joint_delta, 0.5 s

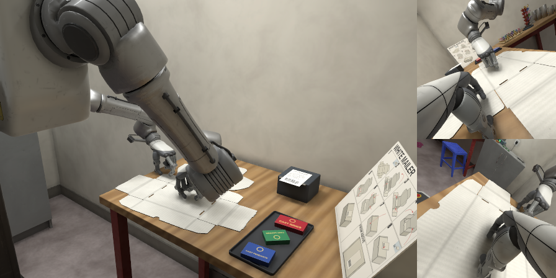R joints 30 17 -53 84 50 -68 -39, 527 -23 11, 0 -20 -98, -1 98 -20, 23, tips 15 23 122, 17 77 123, 6 47 80, -11 43 71. L joints 41 30 -50 50 112 -64 -89, 605 183 9, -11 -24 -96, -5 97 -24, 24, tips 15 -22 122, 17 -78 123, 7 -47 80, -11 -44 71. Torso joints 914. Base. Camera -252 -733 618, 73 59 -34, 63 -78 1

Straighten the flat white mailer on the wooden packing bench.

R501501499505498494505504t500500500i499509503m500500500r500500500 L514493507471501471481496t501496500i499500501m500500500r500500500 B500500500
